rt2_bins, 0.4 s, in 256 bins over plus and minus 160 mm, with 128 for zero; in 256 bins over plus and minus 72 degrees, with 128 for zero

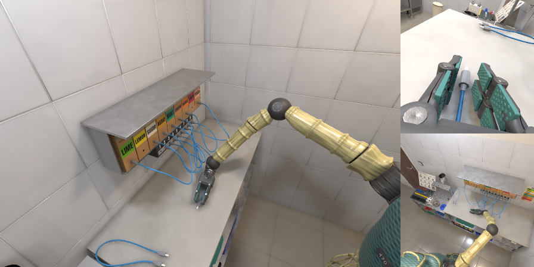R 828 -315 30, 26 89 -37, 96 -28 0, 29. Base. Camera 739 319 919, 10 -81 -57, -99 -10 -2

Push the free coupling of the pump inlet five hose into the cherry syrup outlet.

0 128 128 128 128 128 128 211 128 128 128
